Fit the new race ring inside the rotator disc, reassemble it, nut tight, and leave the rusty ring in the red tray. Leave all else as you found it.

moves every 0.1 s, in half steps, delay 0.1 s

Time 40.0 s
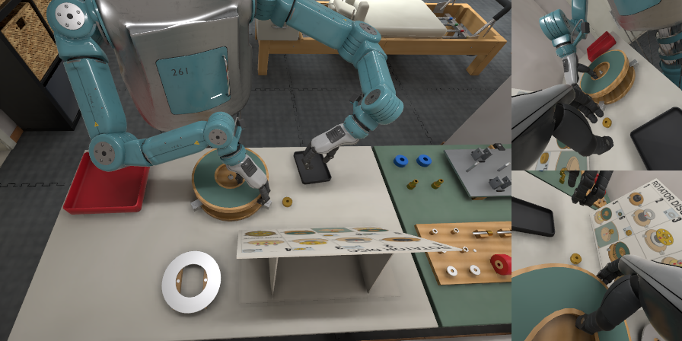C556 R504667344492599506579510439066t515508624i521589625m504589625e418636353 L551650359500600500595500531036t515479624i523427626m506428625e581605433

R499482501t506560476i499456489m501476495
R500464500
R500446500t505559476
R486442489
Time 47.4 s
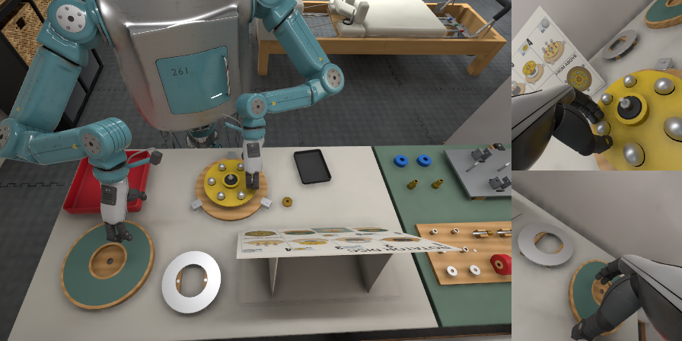C556 R433653316504598517479518404086t515496624i521598625m504598625e370625350 L504672357500600500484500599031t515477624i523430626m506430625e561632422

Lt500496500i500506500m500505500
Lt500496500m500505500
hold
Lt500498499i500502499m500500499
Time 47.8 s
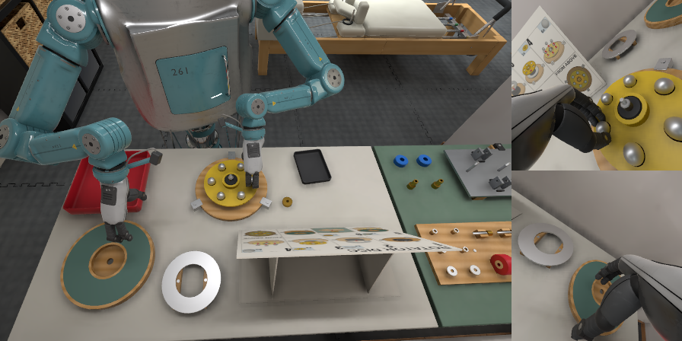C556 R433653316504598517479518404086t515496624i521598625m504598625e370625350 L504672357500600500484500599021t515472624i523437626m506436625e561632422

L500502500t500495498i500504498m500502498
Lt501491497i499505498m500504498
hold
L503494500t501491498i499505499
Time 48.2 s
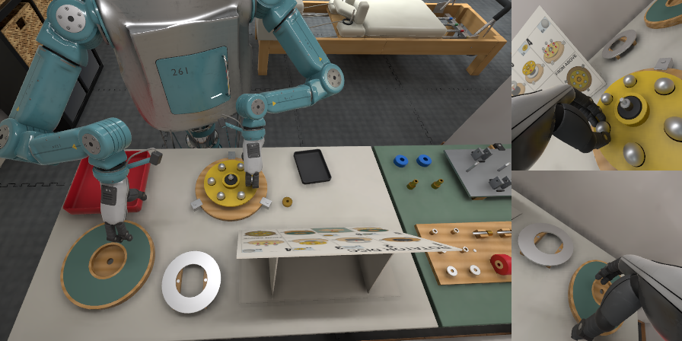C556 R433653316504598517479518404086t515496624i521598625m504598625e370625350 L504672357500600500484500599018t515471624i524438625m506437625e561632422

L511476503t501491498
L530462507
L562472515t500495499
L586492522t500498500m500502500
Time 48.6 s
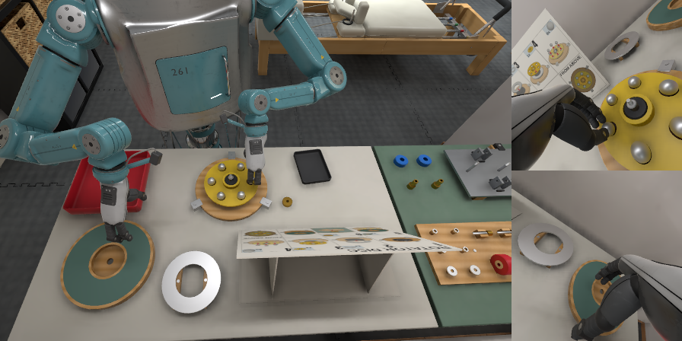C556 R433653316504598517479518404086t515496624i521598625m504598625e370625350 L506669357500600500485500599009t516464623i523442624m506440624e564630423

L599504526t499506502i501496501m500498501
L579504521t499506502
L538502510
hold
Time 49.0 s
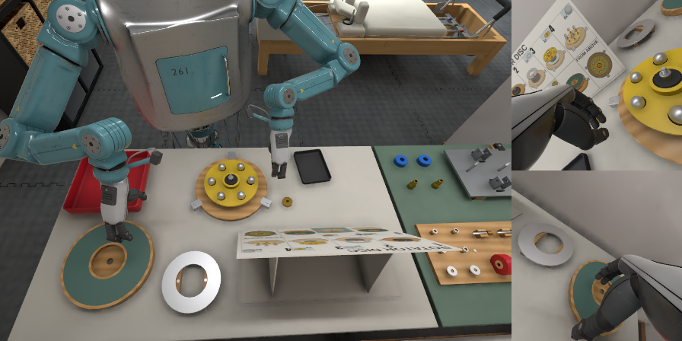C556 R433653316504598517479518404086t515496624i521598625m504598625e370625350 L525667362500600500484500599011t516466624i523440625m506440624e574623437

L499500499
hold
Lt500502500i500497500m500498500
L500498500t500508500i500492500m500492500
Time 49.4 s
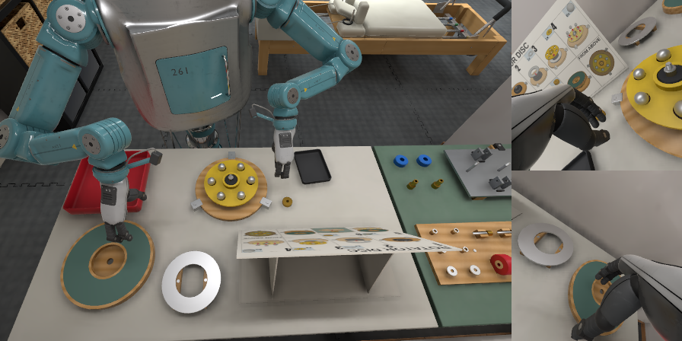C556 R433653316504598517479518404086t515496624i521598625m504598625e370625350 L526667362500600500484500599014t515468624i524439625m506439625e575623438

L500494500t500509500i500491500m500491500
L500490500i500493500
L500488500
L500490500
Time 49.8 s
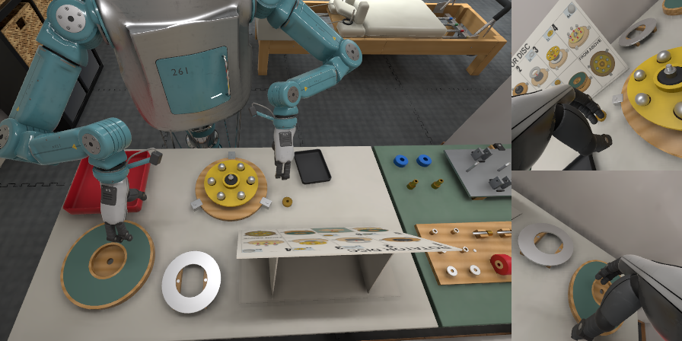C556 R433653316504598517479518404086t515496624i521598625m504598625e370625350 L526666362500600500484500599031t515476624i524430625m506430625e575622438

L500490500
hold
hold
hold
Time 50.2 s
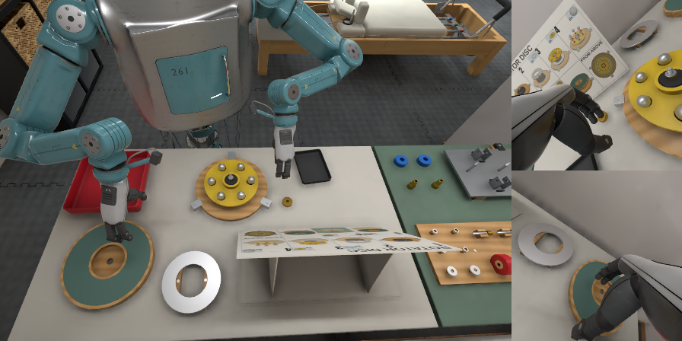C556 R433653316504598517479518404086t515496624i521598625m504598625e370625350 L526664362500600500484500599032t515477624i524430625m506429625e575622438

L473500493
L444502485
L424502479
L421504479
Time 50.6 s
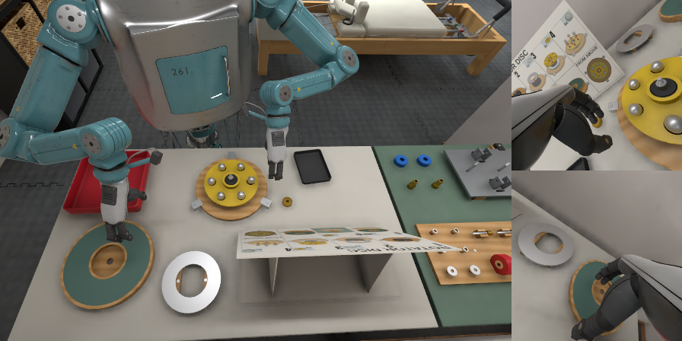C556 R433653316504598517479518404086t515496624i521598625m504598625e370625350 L518664360500600500484500599032t515477624i524429625m506429625e572625433

L429514482
L444528485e459524464
L466536491
L489534497
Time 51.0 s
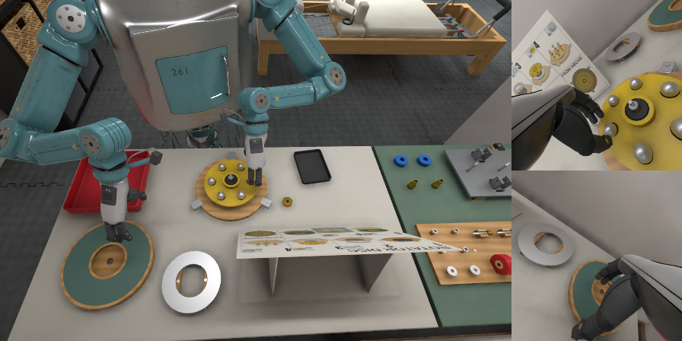C556 R433653316504598517479518404086t515496624i521598625m504598625e370625350 L506667357500600500484500599032t515477624i524429625m506429625e562631422

L500522500
hold
hold
hold
L501502501t500495500i500505500m500504500
